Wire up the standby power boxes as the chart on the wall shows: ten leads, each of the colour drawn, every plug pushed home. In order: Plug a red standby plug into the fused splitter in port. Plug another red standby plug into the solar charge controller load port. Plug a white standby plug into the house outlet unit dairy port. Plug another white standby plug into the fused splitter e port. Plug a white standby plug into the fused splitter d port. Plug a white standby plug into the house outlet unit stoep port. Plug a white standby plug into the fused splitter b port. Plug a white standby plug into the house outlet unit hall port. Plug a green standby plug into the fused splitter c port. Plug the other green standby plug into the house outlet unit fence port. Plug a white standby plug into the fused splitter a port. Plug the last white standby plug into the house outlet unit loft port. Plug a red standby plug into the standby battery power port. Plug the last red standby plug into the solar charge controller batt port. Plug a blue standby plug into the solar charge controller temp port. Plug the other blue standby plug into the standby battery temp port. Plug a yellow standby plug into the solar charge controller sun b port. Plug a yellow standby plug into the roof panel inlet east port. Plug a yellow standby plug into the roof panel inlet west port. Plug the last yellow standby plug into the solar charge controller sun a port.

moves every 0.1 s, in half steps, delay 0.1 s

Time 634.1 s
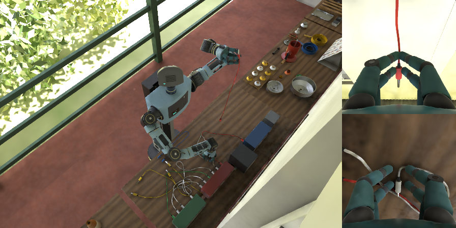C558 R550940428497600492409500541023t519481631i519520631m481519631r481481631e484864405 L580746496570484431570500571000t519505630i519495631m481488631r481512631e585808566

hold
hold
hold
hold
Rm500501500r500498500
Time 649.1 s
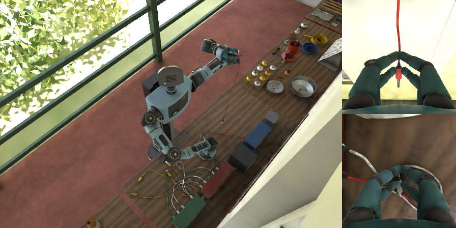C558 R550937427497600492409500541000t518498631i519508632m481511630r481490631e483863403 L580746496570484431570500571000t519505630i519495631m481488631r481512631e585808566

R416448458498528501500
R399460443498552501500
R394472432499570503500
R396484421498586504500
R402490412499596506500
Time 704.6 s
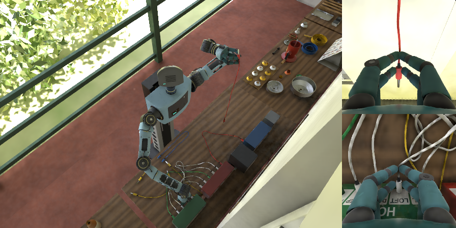C558 R501933350500600500570500571001t519491632i519508633m481514632r481486631e438857388 L580746496570484431570500571000t519505629i519495631m481488631r481512631e585808566

Rt500520489i500470481m500471485r500527486
Rt500526484i500463472m500465478r500534479
hold
hold
Rr500532480
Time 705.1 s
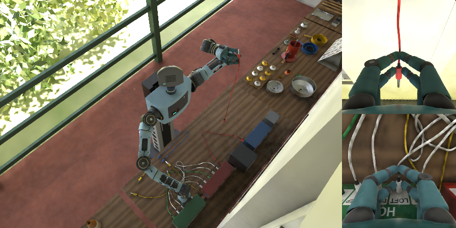C558 R501933350500600500570500571000t518491632i519505632m481511631r481489630e438857388 L580746496570484431570500571000t519505629i519495631m481488631r481512631e585808566

Ri500464474
hold
hold
hold
R503500498
R507500493
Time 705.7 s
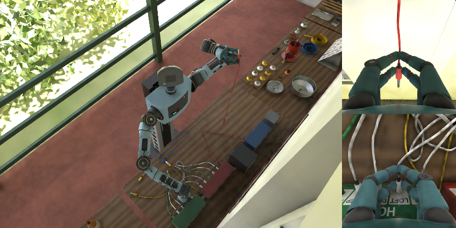C558 R501933350500600500570500571000t518491632i519505632m481511631r481489630e438857388 L580746496570484431570500571000t519505629i519495631m481488631r481512631e585808566

R511498491
R513498487
R514498486
R516500484
hold
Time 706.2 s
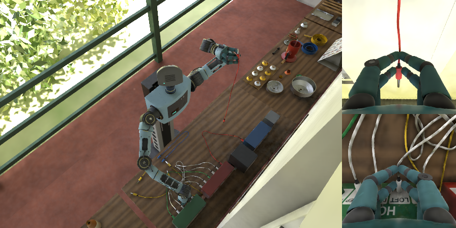C558 R501933349499600501570500571000t518491632i519505632m481511631r481489630e440857388 L579746497570484431570500571000t519505629i519495631m481488631r481512631e585808566

hold
hold
hold
hold
hold
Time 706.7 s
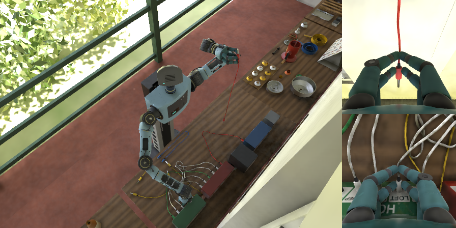C558 R502933348499600500570500571000t518491632i519505632m481511631r481489630e442857388 L579746497570484431570500571000t519505629i519495631m481488631r481512631e585808566

hold
hold
hold
hold
hold
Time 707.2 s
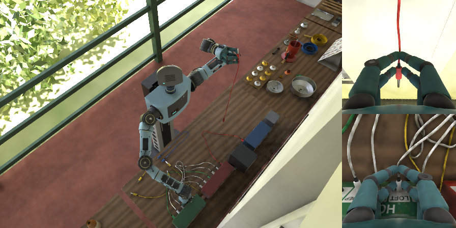C558 R502933348499600500570500571000t518491632i519505632m481511631r481489630e442857388 L579746497570484431570500571000t519505629i519495631m481488631r481512631e585808566

hold
hold
hold
R504500495t500520489i500470480m500472484r500527485 L509512496
R500500500t500496499i500498496m500497498r500502498 L519524499501500502500
